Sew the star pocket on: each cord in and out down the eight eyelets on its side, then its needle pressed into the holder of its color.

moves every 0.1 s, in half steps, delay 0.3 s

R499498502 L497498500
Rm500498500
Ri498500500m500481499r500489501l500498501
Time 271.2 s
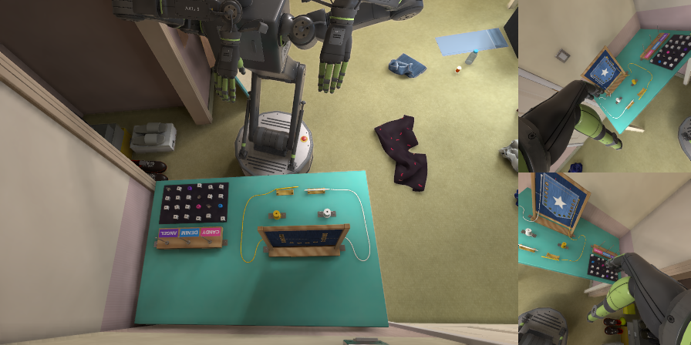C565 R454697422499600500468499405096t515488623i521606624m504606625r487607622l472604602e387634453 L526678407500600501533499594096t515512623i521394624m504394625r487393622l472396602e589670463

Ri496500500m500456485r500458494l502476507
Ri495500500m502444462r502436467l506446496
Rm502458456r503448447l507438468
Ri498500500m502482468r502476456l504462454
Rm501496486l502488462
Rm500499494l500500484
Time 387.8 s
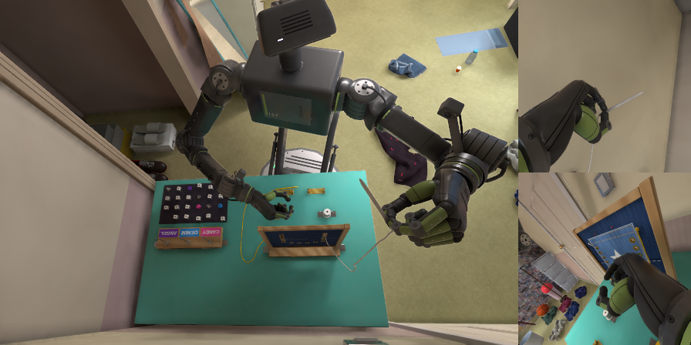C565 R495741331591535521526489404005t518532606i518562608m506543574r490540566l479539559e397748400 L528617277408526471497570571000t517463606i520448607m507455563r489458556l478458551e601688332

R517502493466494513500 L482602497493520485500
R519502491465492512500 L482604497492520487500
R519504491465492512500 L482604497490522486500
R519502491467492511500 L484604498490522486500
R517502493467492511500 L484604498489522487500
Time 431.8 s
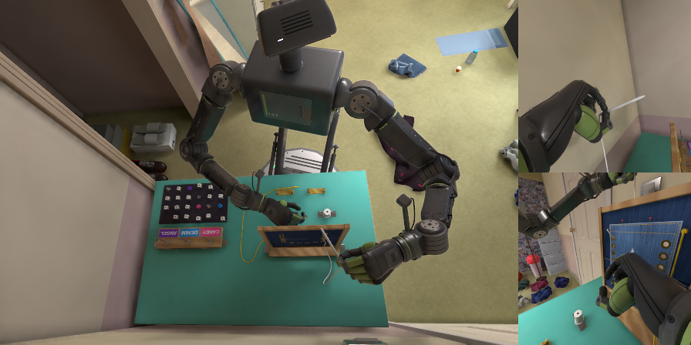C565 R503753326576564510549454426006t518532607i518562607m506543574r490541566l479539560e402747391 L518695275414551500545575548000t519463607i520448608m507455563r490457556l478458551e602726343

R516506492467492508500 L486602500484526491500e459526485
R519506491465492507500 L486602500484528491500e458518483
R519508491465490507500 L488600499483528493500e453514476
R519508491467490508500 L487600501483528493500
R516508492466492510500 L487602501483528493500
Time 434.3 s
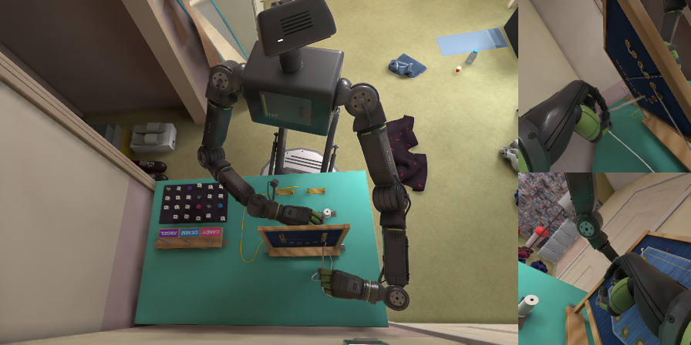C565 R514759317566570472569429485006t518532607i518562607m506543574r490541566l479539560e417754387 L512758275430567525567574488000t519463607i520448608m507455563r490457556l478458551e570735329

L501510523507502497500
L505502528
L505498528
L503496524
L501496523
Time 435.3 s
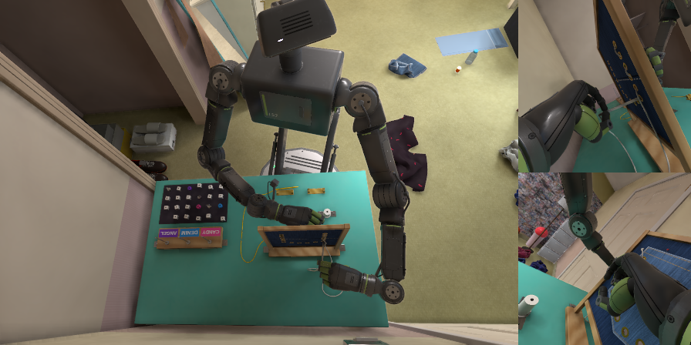C565 R514759317566570472569429485006t518532607i518562607m506543574r490541566l479539560e417754387 L512763284433565535567574491000t519463607i520448608m507455563r490457556l478458551e572740333

L507500545498508499500
L513500541
L510498534
L505498521
hold
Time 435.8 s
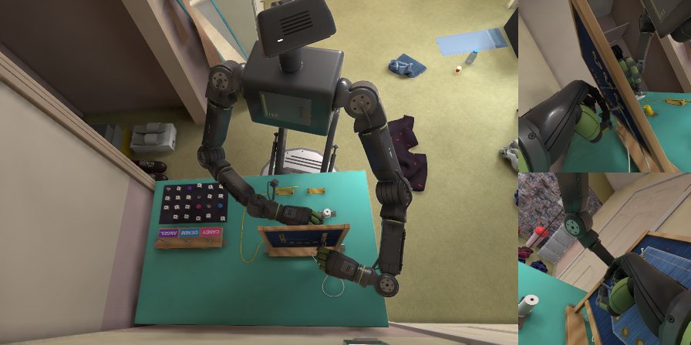C565 R514759317566570472569429485006t518532607i518562607m506543574r490541566l479539560e417754387 L514764296438567542566573481000t519463607i520448608m507454563r490457556l478458551e577743338

hold
L499496502
hold
hold
hold
hold
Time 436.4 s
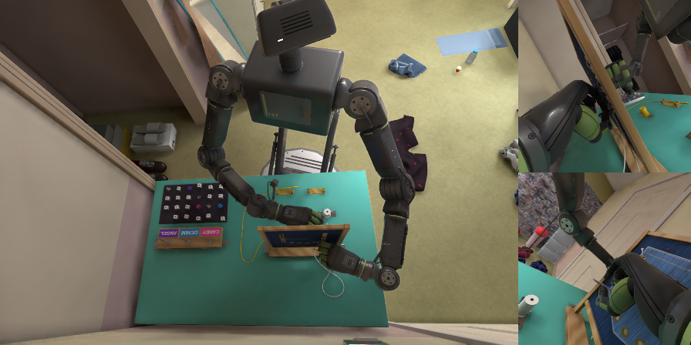C565 R514759316566570472569429485006t518532607i518562607m506543574r490541566l479539560e417754387 L514764298438566542566573481000t518463607i520448608m507455563r490457556l478458551e579744340

R512500497496502502500
R526502491492502501500
R530504492493502500500
R527508493493502500500
R521510495
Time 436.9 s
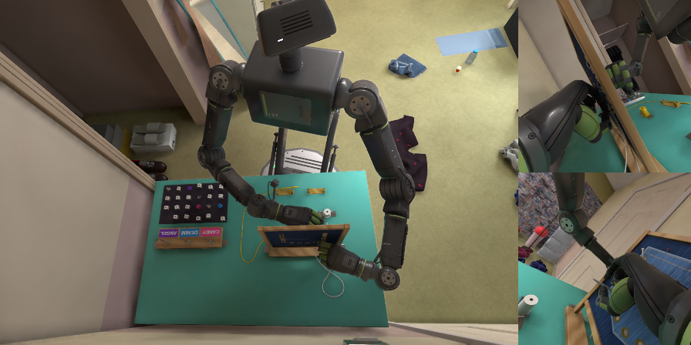C565 R515760316565570471569429485006t518532607i518562607m506543574r490541566l479539560e418754387 L514764298438566542566573481000t518463607i520448608m507455563r490457556l478458551e579744340

R515512496
hold
R502500501
hold
Rt500505500i500496501
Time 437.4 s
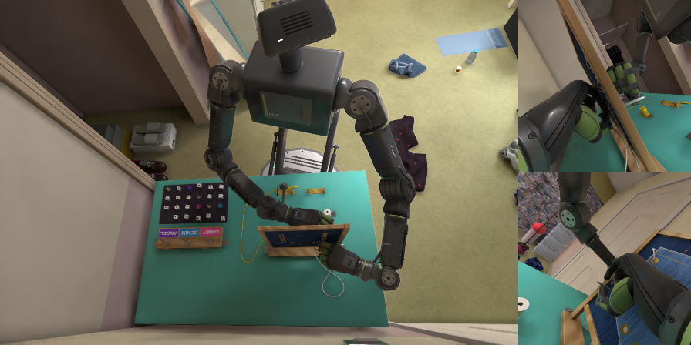C565 R523763313565568467569429488006t518532607i518562607m506543574r490541566l479539560e425756385 L514764298438566542566573481000t518463607i520448608m507455563r490457556l478458551e579744340

hold
Ri500495500
Ri501494500
Rt500496500i501494500
Ri501495500
Rt500500499i500498499
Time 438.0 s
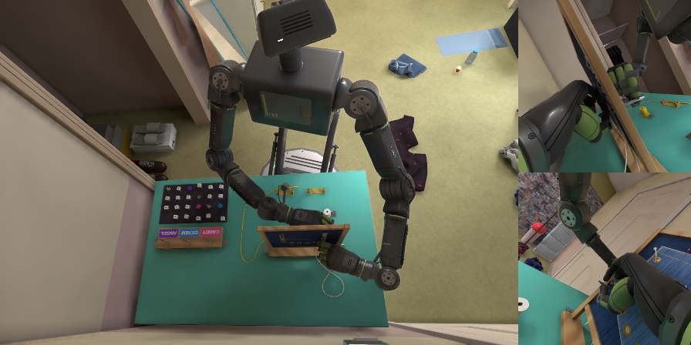C565 R523763313565568467569429488000t518536607i518558608m506543574r490541566l479539560e425756385 L514764298438566542566573481000t518463607i520448608m507455563r490457556l478458551e579744340

Rt500506497i500496497m500500498r500500498l500501498
Rt500504500i500498500m500500501r500499500l500501500
Rt500499500i500500501m500500501
Rt500503499i501496498m499500500r499500500l501500500
Rt500505497i501495496m500500497r500500497l501500498
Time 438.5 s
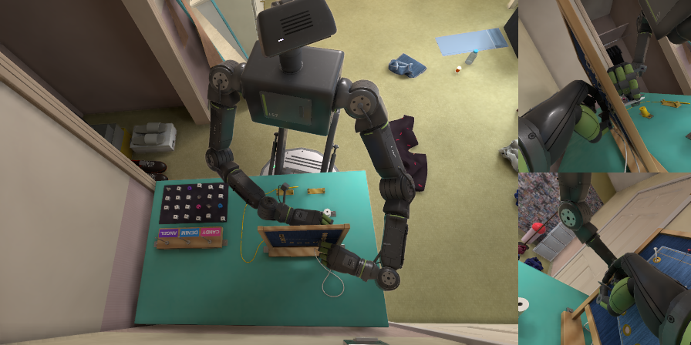C565 R523763313565568467569429488000t518536606i519552608m507543574r490541566l479539559e425756385 L514764298438566542566573481000t518463607i520448608m507455563r490457556l478458551e579744340

Rt500504498i500496497
Rt500505498i501495497m500500497r500500497l500500497
Ri501494497m500500497r500501497
Ri501495497r500500498
Rt500502499i500499499m500500501r500500501l500500501
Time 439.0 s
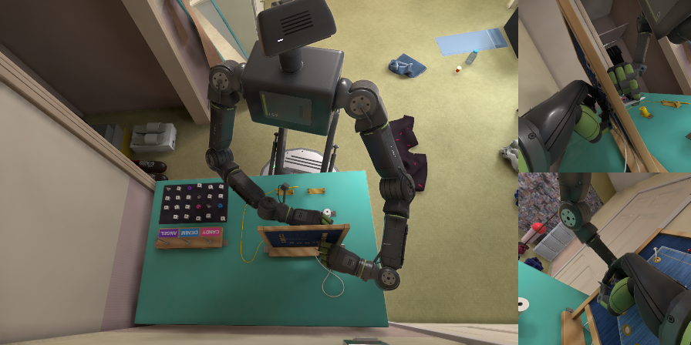C565 R523763313565568467569429488000t518536606i519552608m506543572r490540564l479540558e425756385 L514764298438566542566573481000t518463607i520448608m507454563r490457556l478458551e579744340

Rt500499500i500501500
Rt500496500i500504500
Rt500494500i499506500
Ri499509500m500500502r500500502l500500501
Rt500499500l500500502
Rm500500502r500500502
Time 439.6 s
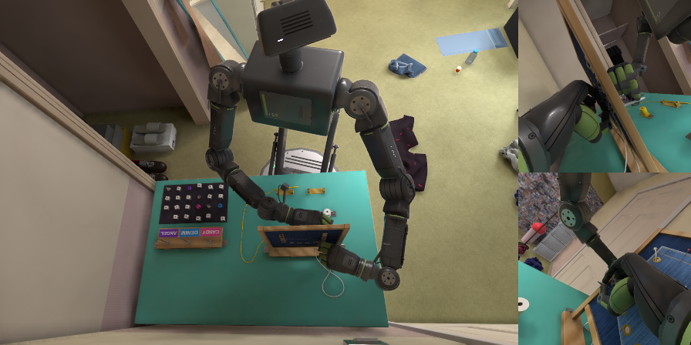C565 R523763313565568467569429488000t518535606i519553608m506543571r490540563l479540557e425756385 L514764298438566542566573481000t518463607i520448608m507455563r490457556l478458551e579744340

Rm500500502
R499498502t500501500r500500501
Rl501499501
hold
R500498503
hold
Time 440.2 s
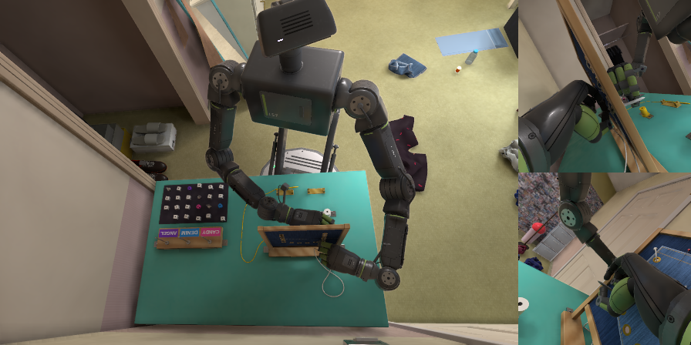C565 R523763313565568467569429488006t518532606i518562608m506543574r490540566l478539559e425756385 L514764298438566542566573481000t518463607i520448608m507455563r490457556l478458551e579744340

Rt500505500i500494499
hold
Ri501495500
Rt500498500i501495500
Rt500496500i501495500
Ri500495500
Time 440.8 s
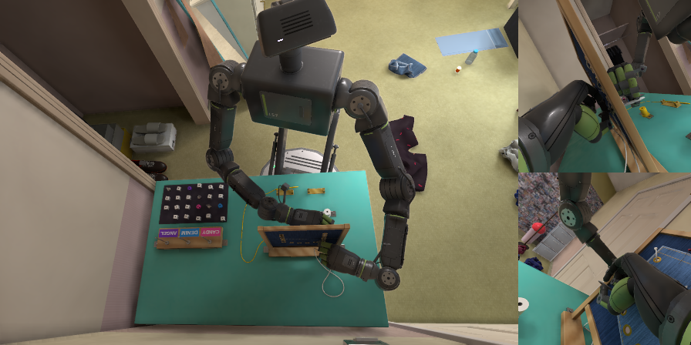C565 R523763313565568467569429488000t517536606i518557608m507543574r490540566l479539560e425756385 L514764298438566542566573481000t518463607i520448608m507455563r490457556l478458551e579744340

Ri500495499
Ri500495499
Rt500502500i500499499
Rt501505498i501497498m500500498r500501499l500501499
Rt501507498i501496498m500500497r500500497l500500498
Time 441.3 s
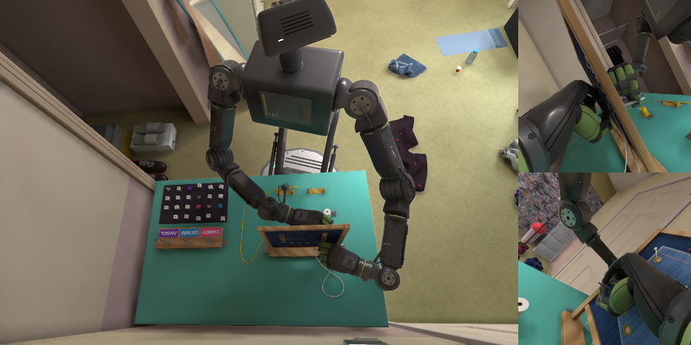C565 R523763313565568467569429488000t517532606i519550608m507543574r490540566l479539560e425756385 L515764298438566542566573481000t518463607i520448608m507455563r490457556l478458551e579744340

Ri501495497m500500497l500500497
Rt500507497i501494496m500500497r500500497l500500497
Ri501493495m500500497r500500497
Rt500508496m500500497l501501498
Rt501509496i501492494m500500497r500501497l501501498
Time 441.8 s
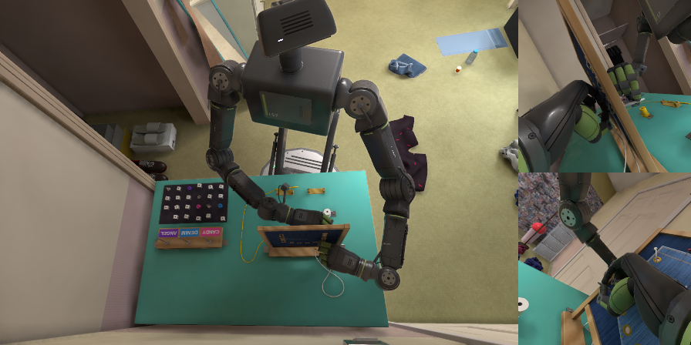C565 R523763313565568467569429488000t518535606i520550608m507543571r490540563l479539557e425756385 L514764298438566542566573481000t517463607i520448609m507454563r490457556l478458551e579744340

hold
Rt502510495i502490493m500500497l500500498
Rr499501498l500500498
Rt502511494i503489492m500501497 Lt501492496i501508494
Lt500497499i500503498
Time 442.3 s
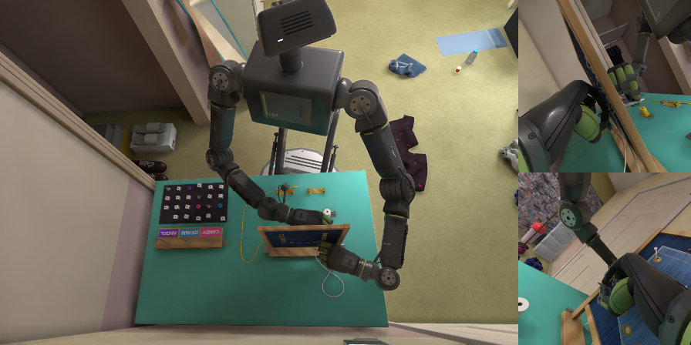C565 R523763313565568467569429488000t517535607i519550608m507543567r491541559l479540554e425756385 L514764298438566542566573481000t517463607i520448609m507455563r490457556l478458551e579744340

Rt501511494m500501498r500501498l500501499 Lt500501500i500499500
Lt500504500i501497500
Lt500506501i500495500
Lt500506500i499491499m500501505r500502503l501502502
Lt501502500m500502507r500503504l501503503
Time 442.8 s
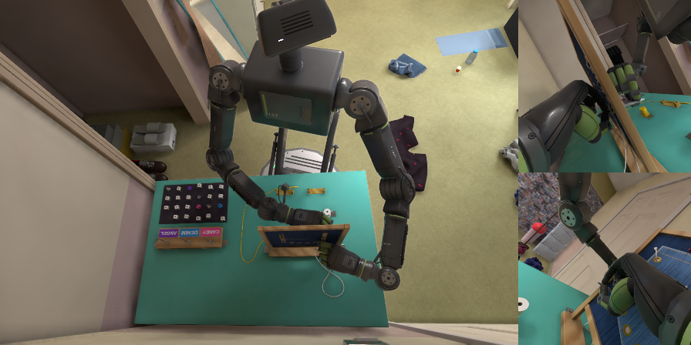C565 R523763313565568467569429488000t517535606i519550608m507545563r490542557l478541552e425756385 L514764298438566542566573481000t517463607i519447609m507455563r490457556l478458551e579744340

Lm500502507r500501505l501502506
Li499499500m499500506r500501503
Lm499500504l500500503
L500496503m500500503r500500502l500500502
L508488496r500500502l500500502
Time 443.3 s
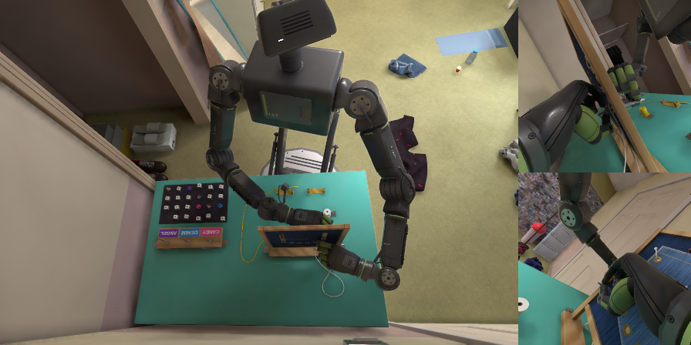C565 R523763313565568467569429488000t517535607i519550608m507545563r490542556l478541552e425756385 L515764298438566542566573481006t518468607i519438608m507457570r490459561l479461555e579744340

R499498504 L518478486m500500501
R503500520e492500504 L520470472r500500502l500500502
R508502540e486502512 L520468462501498498500r500500502
R512500555 L516474464506490495500r500500502
R510494559502500497500 L511486471513480489500
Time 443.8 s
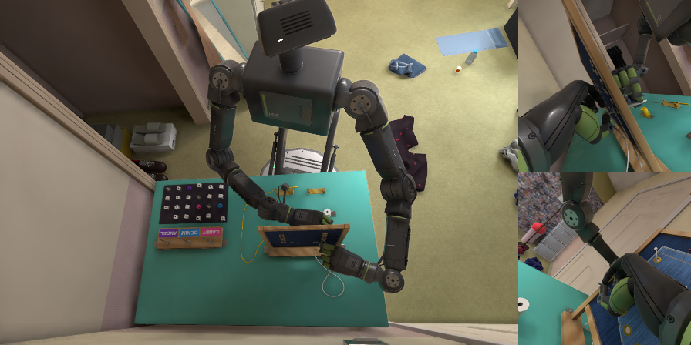C565 R523763313565568467569429488000t517535607i519550608m507545563r490542556l478541552e425756385 L517761296438566542566573481005t518468607i518438608m506457574r490460564l478461559e580743339

R495470545512502494500 L509498477518468481500
R476442527523504489500 L508506481523460477500
R459418510532506483500 L508508486525456476500
R452410502536508481500 L505508486526456474500
R448406497538508481500 L505508486527456475500e551492532
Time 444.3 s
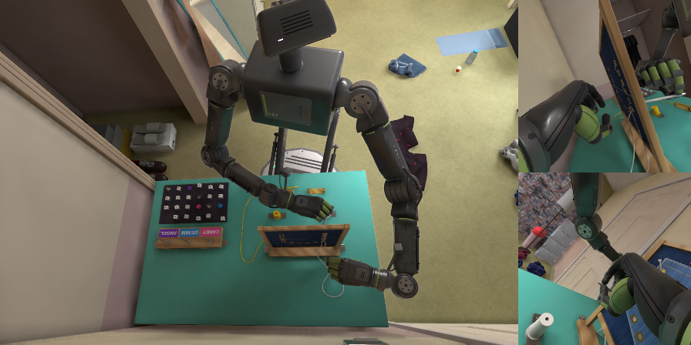C565 R524759326567568470567428483000t517535607i519550608m507545563r490542556l478541552e420757390 L521757286438569538575566502005t518468607i518438608m506457574r490460566l478461560e581738336

R446406496538508481500 L507508487527456475500
R446406493538508481500 L507510490526456474500
R444408492537508480500 L506508492525454476500
R444408489537508480500 L506508492525454476500
R444410485538508481500 L504508491527456475500
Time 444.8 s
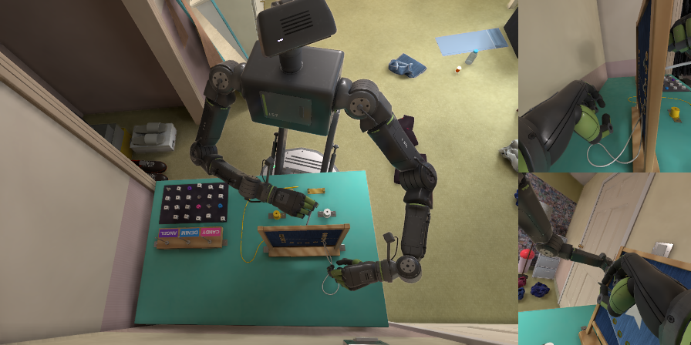C565 R509733326577563489550429450000t517535607i519550608m507545563r490542556l478541552e408750389 L523761282442575530576538552005t518468607i518438608m506457574r490460566l478461560e597736347

R444410482540508479500 L504508491527456475500
R441412480540508479500 L505508493527454475500
R440414477540508479500 L506508495526454474500
R440416474540508479500 L505508496526456474500
R439418471540508479500 L506508499526456477500
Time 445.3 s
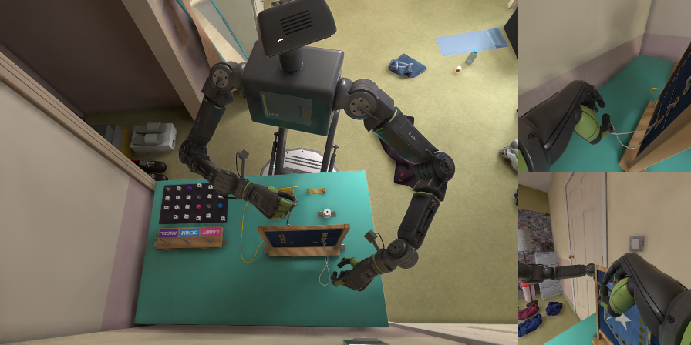C565 R495708322587549503534445424000t517535607i519550608m507545563r490542556l478541552e401741385 L525765279448581527552505585005t518468607i518438608m506457574r490460566l478461560e606727349

R438422466541508477500e476452483 L506508499525458479500
R439430461543510477500 L504506498518466481500
R443440459545510478500 L501502498512478487500
R457470460542510479500 L502500501507488493500
R475502463536508481500
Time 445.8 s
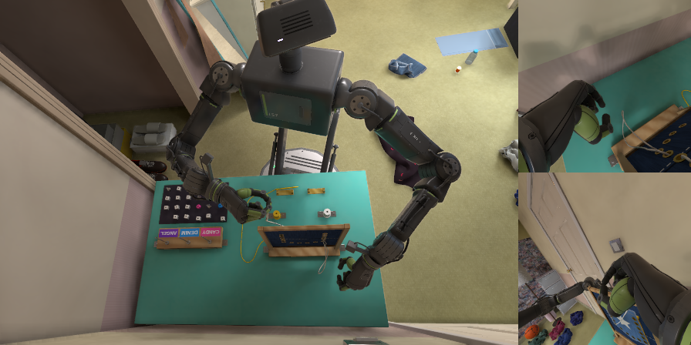C565 R480688314595530511520470407000t517535607i519550608m507545563r490542556l478541552e395731381 L527767278455585527518479596005t518468607i518438608m506457574r490460566l478461560e606724345

R493522475524506487500
R505530489512504494500
R506520499
R500506503501500498500
hold
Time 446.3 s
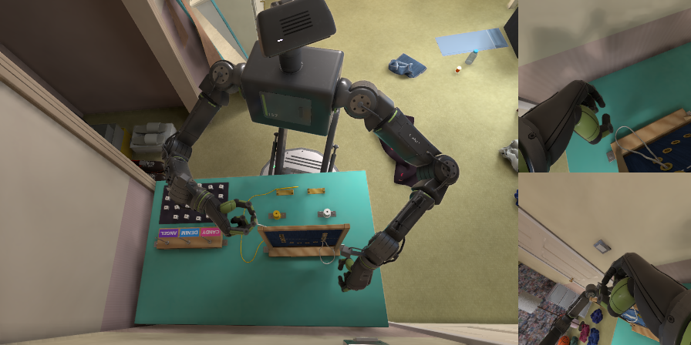C565 R473685305599511510510499401000t517535607i519550608m507545563r490542556l478541552e394726379 L528768277457586527509474596005t518468607i518438608m506457574r490460566l478461560e604724344

hold
hold
hold
hold
Rt500511494r500501499l500501499
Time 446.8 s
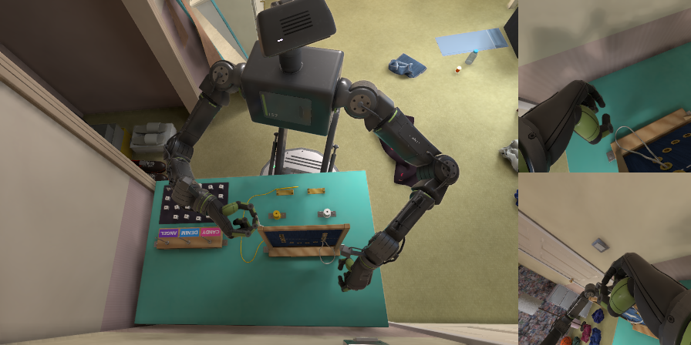C565 R474687304599509510510500401000t517535607i519550608m507545563r490542556l478541552e394728379 L527768277457586527509474596005t518468607i518438608m506457574r490460566l478461560e604724344

R499498502
R497504500497500498500
R494510498496500495500
R496516499
R497520500
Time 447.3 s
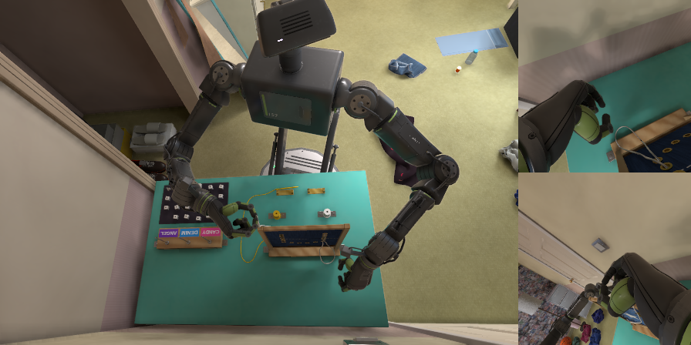C565 R474687304599509510510499401000t517535606i519550608m507545563r490543556l478542551e394728379 L527768277457586527509474596005t518468607i518438608m506457574r490460566l478461560e604724344

R499528502498500496500
R499534502496498495500
R499550502498498496500
R496560499497500493500
R497564498497500493500
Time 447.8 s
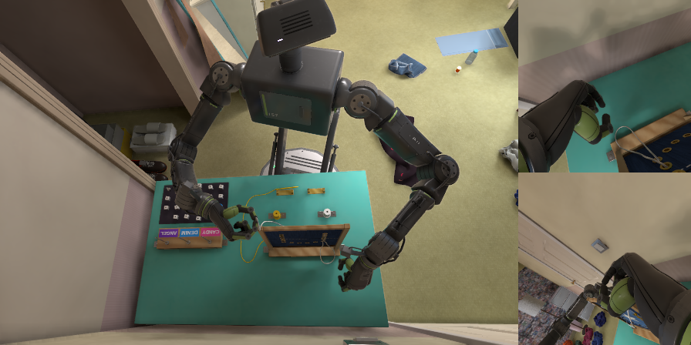C565 R473692304599505510510496401000t518535606i519550608m507545563r490543556l478542551e396733381 L528768278457586527509474596005t518468607i518438608m506457574r490460566l478461560e604724344

R498564499497498493500
R497556500497498493500
R497546500
R497532500500500500500
hold
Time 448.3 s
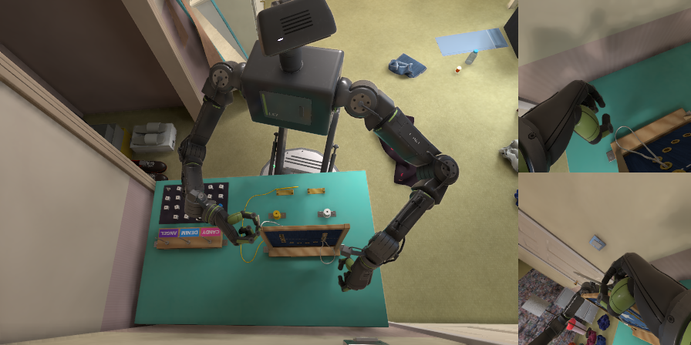C565 R473705303599498512511491401000t518536606i519550608m507545563r490543556l478542551e403745386 L528768278457586527509474596005t518468607i518438608m506457574r490460566l478461560e604724343

hold
R497492505501502498500
R496468509500506497500
R497434515498508496500
R499408519496510495500e467462491
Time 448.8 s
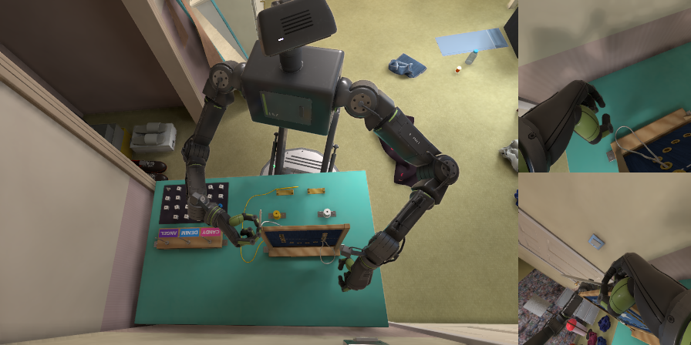C565 R473707303599498511511490401000t517536606i519550608m507545563r490543556l478542551e404746387 L528768278457586527509474596005t518468607i518438608m506457574r490460566l478461560e604724343

R504396522497512493500
R505392523497514493500
R507392525497514493500
R507392525496514492500
R510392527496512492500
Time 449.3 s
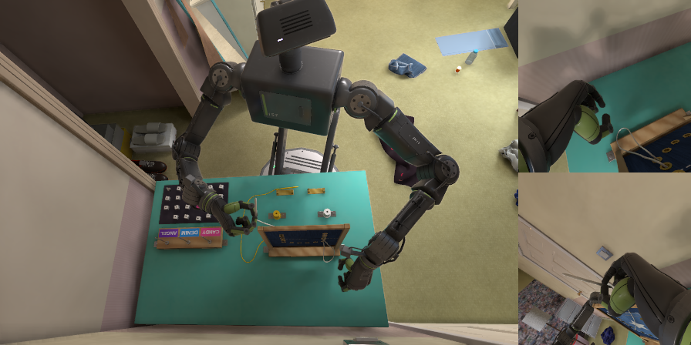C565 R473687306600494502501489401000t516536606i519550608m507545563r490543556l478542551e397739386 L527768278457586527509474596005t518468607i518438608m506457574r490460566l478461560e604723344

R513394526497512493500
R515394528499514492500
R518394530499514492500
R521394530497512493500
R521396530497512493500
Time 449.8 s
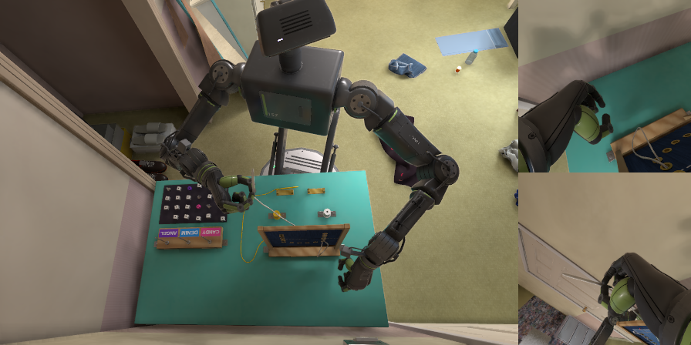C565 R477658312599488490488486402000t516536606i519550608m507545563r490543556l478542551e393725379 L527768277457586527509474596005t518468607i518438608m506457574r490460566l478461560e604724344

R521396530497514493500
R522398531497514493500
R524398532496514492500
R526398533496512492500e526400474
R527398534497512493500e511382491
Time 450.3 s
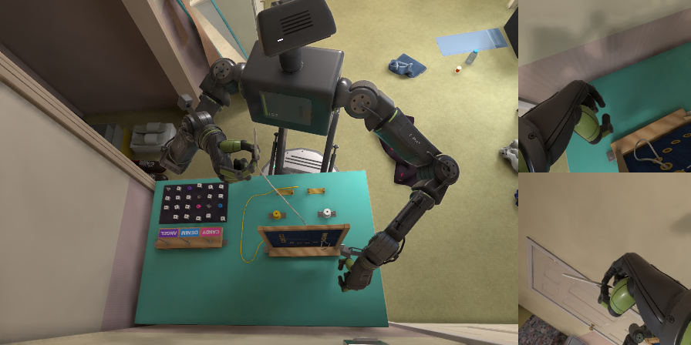C565 R483630319596482478475485404000t516536606i519550608m507545563r490543556l478542551e402710364 L527768277457586527509474596005t518468607i518438608m506457574r490460566l478461560e604724344

R526400536497514493500e507376505
R526408533497512493500e520392507
R525416530496510495500
R521436522498508496500
R513454517500506497500
